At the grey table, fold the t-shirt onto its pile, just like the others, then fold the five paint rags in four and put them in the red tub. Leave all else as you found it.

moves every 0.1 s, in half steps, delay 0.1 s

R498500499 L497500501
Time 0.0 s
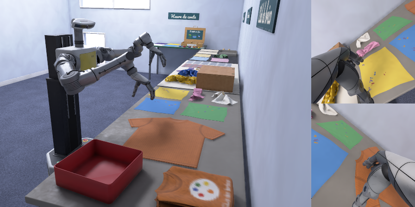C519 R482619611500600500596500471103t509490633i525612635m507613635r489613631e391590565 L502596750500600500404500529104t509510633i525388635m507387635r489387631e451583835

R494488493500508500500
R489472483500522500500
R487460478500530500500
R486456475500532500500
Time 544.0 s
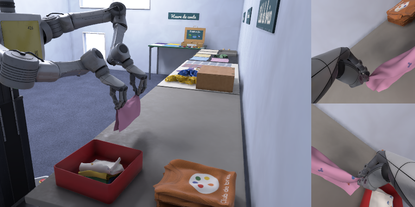C519 R459601514501600499595499468000t517543634i526554636m506555635r488552631e390549444 L477601567501600500405501532000t517457634i526446636m506447635r489449632e438502649

Rt504533484 Lt504468484
Rt504533484 Lt504468484
Rt504533484 Lt504468484
Rt504533484 Lt504468484
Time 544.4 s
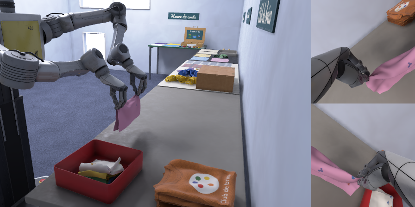C519 R459601514501600499595499468000t517543634i526554636m506555635r488552631e390549444 L477601567501600500405501532000t517457634i526446636m506447635r489449632e438502649

Rt504533484 Lt504468484
Rt504533484 Lt504468484
Rt504533484 Lt504468484
Rt504533484 Lt504468484
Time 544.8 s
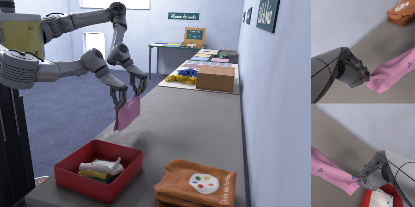C519 R459601514501600499595499468000t517543634i526554636m506555635r488552631e390549444 L477601567501600500405501532000t517457634i526446636m506447635r489449632e438502649

Rt504533484 Lt504468484
Rt504533484 Lt504468484
Rt504533484 Lt504468484
Rt504533484 Lt504468484
Rt504533484 Lt504468484
Rt504533484 Lt504468484
Rt504533484 Lt504468484
Rt504533484 Lt504468484
Rt504533484 Lt504468484
Rt504533484 Lt504468484
Rt504533484 Lt504468484
Rt504533484 Lt504468484
Rt504533484 Lt504468484
R485504499501500503500t504533484 L485504499501500503500t504468484
R471508498502500505500t504533484 L471508498502500505500t504468484
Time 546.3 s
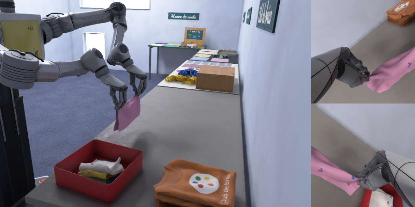C519 R459601514501600499595499468000t517543634i526554636m506555635r488552631e390549444 L477601567501600500405501532000t517457634i526446636m506447635r489449632e438502649

R463510497502500505500t504533484 L461510496502500505500t504468484
R461512496502500505500t504533484 L459510495502500505500t504468484
R461512496503500508500t504533484 L460512498503500508500t504468484
R463512497503500510500t504533484 L460512498503500508500t504468484
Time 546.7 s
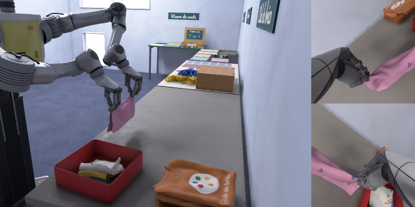C519 R451603513497600501595504468000t517543634i526554636m506555635r488552631e387550442 L469603566496600501405496532000t517456634i526446636m506447635r489449632e439503648

R462512498503498508500t504533484 L461512496503500508500t504468484e505494487
R462512498503498508500t504533484 L461512496503498508500t504468484e506492485
R463512501502500507500t504533484 L461512500502500507500t504468484e503496493
R466514506502500507500t504533484 L466512506502500505500t504468484
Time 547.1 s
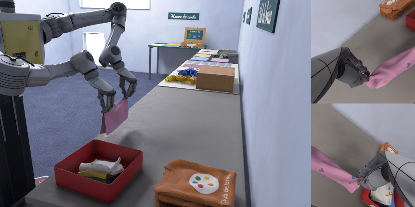C519 R442605513490599504594510469000t517543634i526554636m506555635r488552631e384552438 L460606566490599503406490532000t517456634i526446636m506447635r489449632e440503646

R468514511502500507500t504533484 L468512511502500505500t504468484
R467512513502500505500t504533484i493480490e500502500 L467514513502500507500t504468484
R468512511502500505500t504533484 L467514513502500507500t504468484
R469514509502500505500t504533484 L468514511502500505500t504468485
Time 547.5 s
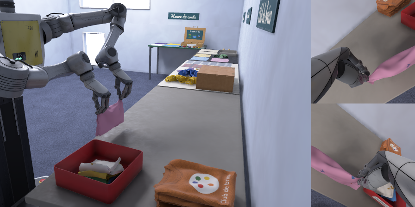C519 R435608516486599505594515469000t517543634i526554636m506555635r488552631e383554438 L453608569486599504406485531000t517456634i526446636m506447635r489449632e439504648

R468514511502500505500t504533484 L469512509502500505500t504468485
R468514511500500506500t504533484 L466512511502500505500t504468485
R468514511500500506500t504533484 L468514511502500505500t504468484m499509495e501500498
R468514511502500505500t504532484 L468514511502500505500t504468484
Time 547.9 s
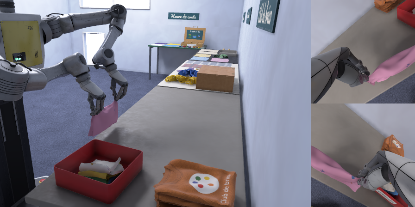C519 R430610518483598506593518469000t517544634i526554636m506555635r488552631e383556439 L447610571483598506407482531000t517456634i526445636m506447635r489449632e439506649

R468518511502500505500t504532484 L468518511502500505500t504469484
R465524513502500505500t504532484 L468524511502500505500t504469485
R465526513502500505500t504532484 L466526511502500505500t504469485
R468526511502500505500t504532484 L466528511502500505500t504469485
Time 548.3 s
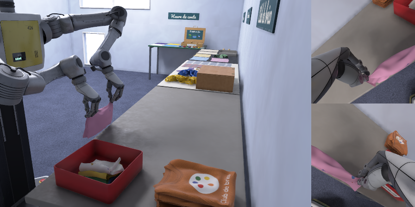C519 R423614521479598507592522469000t517544634i526554636m506555635r488552631e382560440 L441614573479597507407478531000t518455634i526445636m504449634r489449631e439508649

R468528511500498504500t504532484 L468528511t504469485
R468528511500498504500t504532484e499512504 L467528513500500504500t504469485e502516501
R473528509t504532484 L472528511t504469485
R481528506t504532484 L481528506t504469485
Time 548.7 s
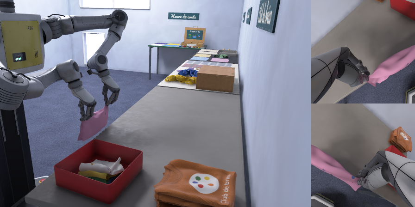C519 R416620523476597508592525470000t517544634i526554636m506555635r488552631e380564441 L434620576476597508408475530000t518455634i526445636m504449634r489449631e440513650

R486528503t504532484 L486528503t504469485
R488530504t504532484 L486528503t504469485
R488530504t504532484 L488528504t504469485
R486528503t504532484 L488528504t504469485
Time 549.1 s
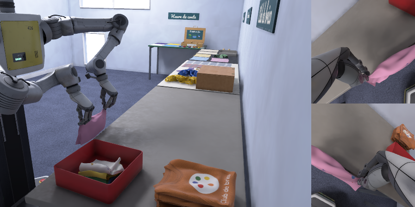C519 R413627524475597508592526470000t517544634i526554636m506555635r488552631e378570442 L431627577476597508408474530000t518455634i526445636m504449634r489449631e441520650

R489520502t504532484 L490522503t504469485
Rt504532484 L494510500t504469485
Rt504532484 Lt504469485
Rt504532484 Lt504469485
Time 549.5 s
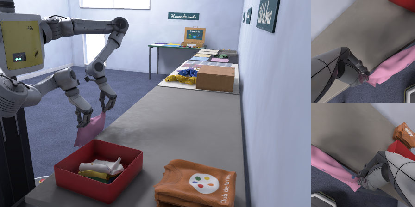C519 R412629525476597508592526470000t517544634i526554636m506555635r488552631e377571442 L430629577476597508408474531000t518455634i526445636m504448634r489449631e441523650

Rt504532484 Lt504469485
R498502499t504532484 Lt504469485
Rt504532484 Lt504469485
Rt504532484 Lt504469485
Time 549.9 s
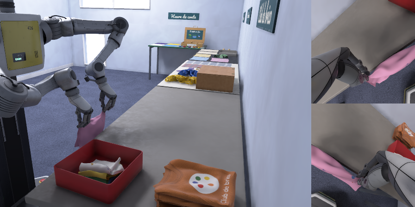C519 R412629525476597508592526470000t517544634i526554636m506555635r488552631e377571442 L430629577476597508408474531000t518455634i526445636m504448634r489449631e441523650

Rt504532484 Lt504469485
Rt504532484 Lt504469485
Rt504532484 Lt504469485
Rt504532484 Lt504469485
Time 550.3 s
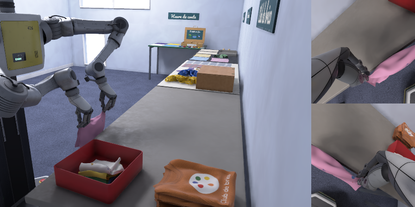C519 R412629525476597508592526470000t517544634i526554636m506555635r488552631e377571442 L430629577476597508408474531000t518455634i526445636m504448634r489449631e441523650

Rt504532484 Lt504469485
R501502498t504532484 L501502498t504469485
R508508495t504532484 L508508497t504469485
R514514492t504532484 L514512492t504469485
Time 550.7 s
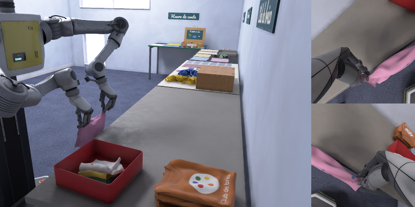C519 R413629525476597508592526470000t517544634i526554636m506555635r488552631e377571442 L430629577476597508408474531000t518455634i526445636m504448634r489449631e441523650

R516516491t504532484 L518514492t504469485
R518514492t504532484e503490497 L518514492t504469485
R518514492t504532484 L516516491t504469485e503512497
R518514492t504532484 L516514491t504469485e499518502
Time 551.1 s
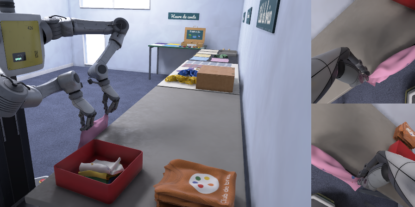C519 R417633523475597508592526470000t517544634i526554636m506555635r488552631e378571442 L435633575475597508408474531000t518455634i526445636m504448634r489449631e441525648

R519514490t504532484 L520514493t504469485
R521512489t504532484 L523512491t504469485
R521512489t504532484 L523512490t504469485
R523512490t504532484 L521512489t504469485
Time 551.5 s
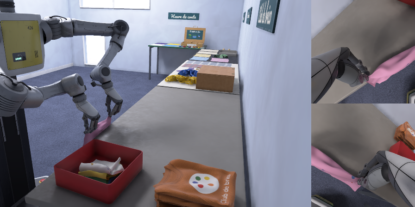C519 R422635521475597508592526470000t517544634i526554636m506555635r488552631e378570442 L440636574475597508408474530000t518455634i526445636m504448634r489449631e442527647

R521512491t504532484 L521512491t504469485
R521512491t504532484 L521512489t504469485
R521514491t504532484 L521512489t504469485
R523512490t504532484 L523512490t504469485
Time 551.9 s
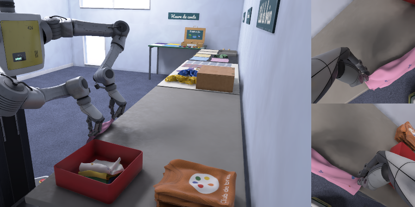C519 R427638519475597508592526470000t517544634i526554636m506555635r488552631e378570442 L444638572475597508408474531000t518455634i526445636m504448634r489449631e442528646

R526512488t504532484 L526510488t504469485e507494481
R528510487t504532484 L528510487t504469485e508492479
R531510486t504532484e510488502 L530510488t504469485
R531508486t504532484e509486504 L530508488t504469485
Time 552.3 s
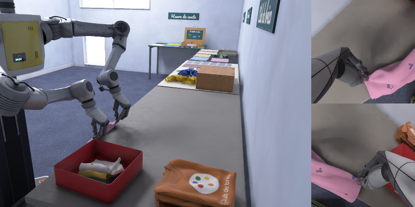C519 R433640517475597508592526470000t517544634i526554636m506555635r488552631e379570443 L450640569475597508408474531000t518455634i526445636m504448634r489449631e444528642

R530508488t504532484e509490505 L531508486t504469485
R528512487t504532484e509496505 L530510488t504469485
R531510486t504532484e509494505 L530508488t504469485
R531508486t504532484 L531508486t504469485
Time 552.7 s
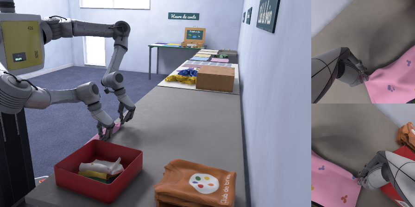C519 R441642514475597508592526470000t517544634i526554636m506555635r488552631e381568444 L459642567475597508408474530000t518455634i526445636m504448634r489449631e445529638

R530506488t504532484 L529508485t504469485
R530506488t504532484 L530506488t504469485
R530504488t504532484 L530504488t504469485
R529504485t504532484 L530504488t504469485
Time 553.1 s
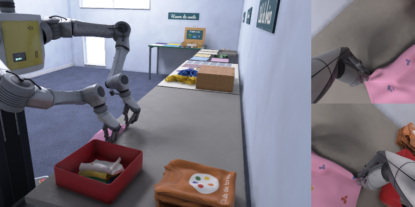C519 R447643511475597508592526470000t517544634i526554636m506555635r488552631e382568445 L465643564475597508408474531000t518455634i526445636m504448634r489449631e446529635

R529506485t504532484 L530504488t504469485
R528506487t504532484 L531504486t504469485
R530504488t504532484 L529504485t504469485
R530504488t504532484e515488510 L528504487t504469485e503494469
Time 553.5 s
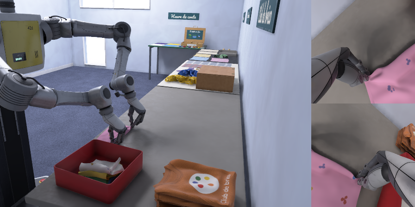C519 R454644509475597508592526470000t517544634i526554636m506555635r488552631e384567447 L472644561475597508408474531000t518455634i526445636m504448634r489449631e447529631

R528504487t504532484 L528504489t504469485e506492468
R526502488t504532484 L526502488t504469485e505498474
R523502490t504532484 L525502490t504469485
R519504490t504532484 L521504491t504469485
